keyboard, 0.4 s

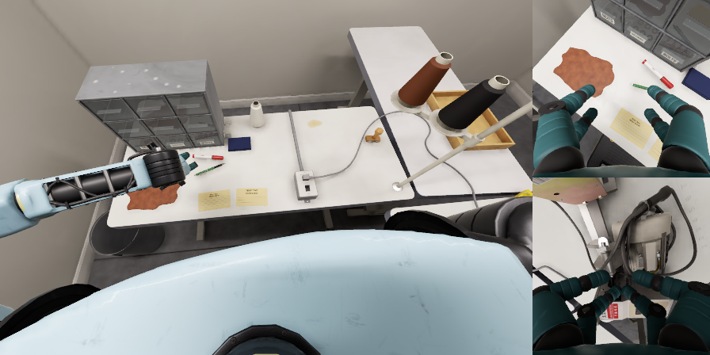R 746 567 -53, -2 100 8, -50 6 -87, 24, tips 19 -20 109, 19 20 109, -19 9 131, -19 -7 131. L -288 527 274, -35 84 41, 76 0 65, 68, tips 18 42 131, 19 -42 131, -19 -42 131, -19 42 131. Base. Head -12 65. Camera 715, 0 90 43, 100 0 0

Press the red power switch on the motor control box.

R> a7 f17 w4 k1 L> x1
